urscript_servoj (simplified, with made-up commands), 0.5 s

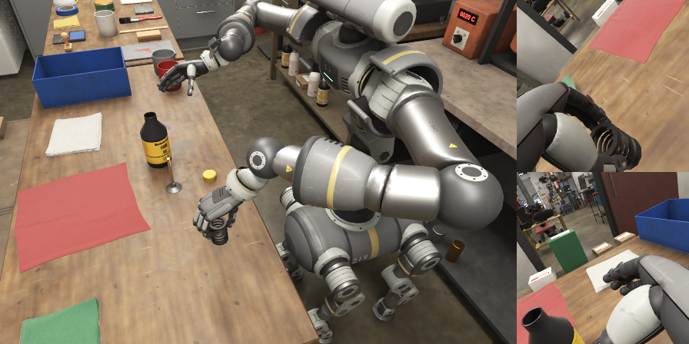R joints 82 79 -70 143 19 -63 147, 576 -212 180, 61 61 -50, 70 -71 0, 81, tips 12 -11 103, 18 89 104, 3 90 105, -11 90 102, -24 88 86. L joints 128 72 -113 124 65 -56 48, 579 258 111, 0 0 -100, -98 20 0, 31, tips 14 -17 104, 18 -60 105, 4 -60 105, -11 -55 102, -23 -57 92. Torso joints 198. Camera 675 760 696, -26 -71 -66, -94 34 1
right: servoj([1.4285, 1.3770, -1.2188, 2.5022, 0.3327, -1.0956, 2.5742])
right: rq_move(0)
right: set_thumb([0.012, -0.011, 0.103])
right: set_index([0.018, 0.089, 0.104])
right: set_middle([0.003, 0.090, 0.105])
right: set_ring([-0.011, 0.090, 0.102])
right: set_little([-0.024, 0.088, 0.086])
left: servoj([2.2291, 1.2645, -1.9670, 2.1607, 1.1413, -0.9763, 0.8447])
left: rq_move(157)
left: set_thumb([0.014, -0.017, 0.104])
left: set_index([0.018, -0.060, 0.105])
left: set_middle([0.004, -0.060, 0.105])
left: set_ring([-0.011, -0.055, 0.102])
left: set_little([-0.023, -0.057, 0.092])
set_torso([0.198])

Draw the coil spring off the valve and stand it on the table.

right: servoj([1.4287, 1.3767, -1.2187, 2.5024, 0.3324, -1.0969, 2.5742])
right: set_index([0.018, 0.090, 0.104])
right: set_little([-0.023, 0.088, 0.086])
left: servoj([2.1097, 1.3669, -2.0196, 2.1099, 1.0836, -0.7994, 0.6883])
left: rq_move(203)
left: set_thumb([0.015, -0.028, 0.102])
left: set_index([0.017, -0.053, 0.103])
left: set_middle([0.004, -0.057, 0.104])
left: set_ring([-0.011, -0.056, 0.102])
